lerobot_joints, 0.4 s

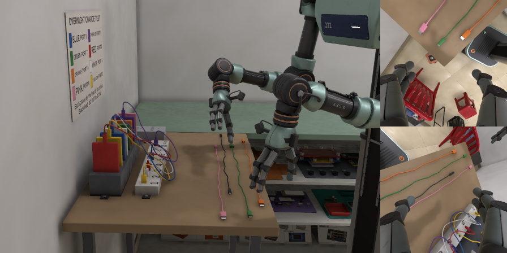R joints 0 5 103 43 -92 -43, 451 -121 1000, 14 61 -78, 61 57 55, 113, tips 0 -66 146, 12 64 147, -12 65 147. L joints 3 2 106 5 -103 25, 450 238 979, 10 -4 -99, -92 -40 -7, 113, tips 0 65 146, 12 -65 147, -12 -65 147. Torso joints 908. Base. Camera 935 1130 1398, -27 -92 -27, -96 28 1
{"right_j1.pos": 0.5, "right_j2.pos": 5.3, "right_j3.pos": 103.1, "right_j4.pos": 42.6, "right_j5.pos": -91.8, "right_j6.pos": -42.7, "right_grip.pos": 90, "right_thumb_x.pos": 0.0, "right_thumb_y.pos": -65.6, "right_thumb_z.pos": 145.6, "right_index_x.pos": 11.5, "right_index_y.pos": 64.4, "right_index_z.pos": 147.1, "right_middle_x.pos": -11.5, "right_middle_y.pos": 64.8, "right_middle_z.pos": 147.1, "left_j1.pos": 3.2, "left_j2.pos": 2.4, "left_j3.pos": 105.6, "left_j4.pos": 5.1, "left_j5.pos": -103.2, "left_j6.pos": 24.6, "left_grip.pos": 90, "left_thumb_x.pos": 0.0, "left_thumb_y.pos": 65.5, "left_thumb_z.pos": 146.0, "left_index_x.pos": 11.5, "left_index_y.pos": -64.6, "left_index_z.pos": 147.0, "left_middle_x.pos": -11.5, "left_middle_y.pos": -64.6, "left_middle_z.pos": 147.3, "t1.pos": 908.5, "forward.pos": 0.0, "left.pos": 0.0, "turn_left.pos": 0.0}

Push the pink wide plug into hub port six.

{"right_j1.pos": 5.9, "right_j2.pos": 5.6, "right_j3.pos": 97.8, "right_j4.pos": 45.0, "right_j5.pos": -92.9, "right_j6.pos": -43.2, "right_grip.pos": 69, "right_thumb_x.pos": 0.0, "right_thumb_y.pos": -54.5, "right_thumb_z.pos": 145.6, "right_index_x.pos": 11.5, "right_index_y.pos": 47.9, "right_index_z.pos": 147.0, "right_middle_x.pos": -11.5, "right_middle_y.pos": 48.3, "right_middle_z.pos": 147.1, "left_j1.pos": 8.4, "left_j2.pos": -0.7, "left_j3.pos": 97.3, "left_j4.pos": 1.2, "left_j5.pos": -101.5, "left_j6.pos": 21.2, "left_grip.pos": 69, "left_thumb_x.pos": 0.0, "left_thumb_y.pos": 54.4, "left_thumb_z.pos": 145.6, "left_index_x.pos": 11.5, "left_index_y.pos": -46.7, "left_index_z.pos": 146.7, "left_middle_x.pos": -11.5, "left_middle_y.pos": -47.9, "left_middle_z.pos": 146.9, "t1.pos": 908.5, "forward.pos": 0.0, "left.pos": 0.0, "turn_left.pos": 0.0}
